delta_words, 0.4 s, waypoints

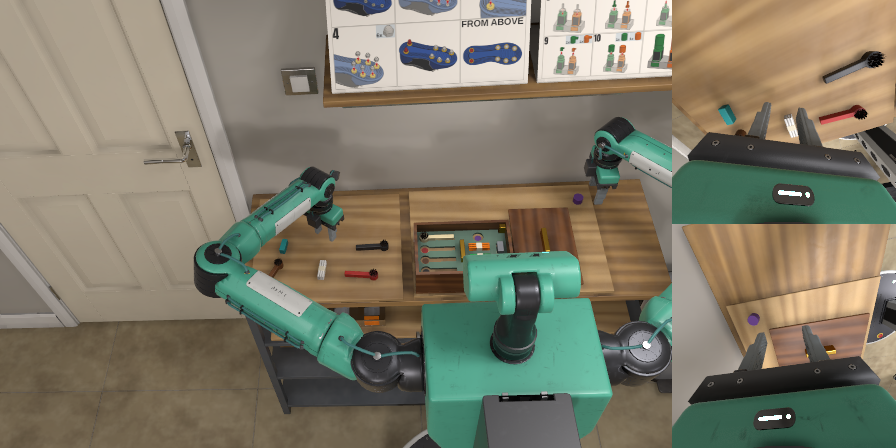R 554 1481 1163, 0 100 0, -3 0 -100, 53. L -168 1541 1118, 0 100 0, 82 0 -58, 38. Base. Camera 1637, -7 80 59, 100 9 0

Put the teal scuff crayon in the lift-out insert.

R right 0 L left 128 down 29 away 11 ccw 24 B500500500
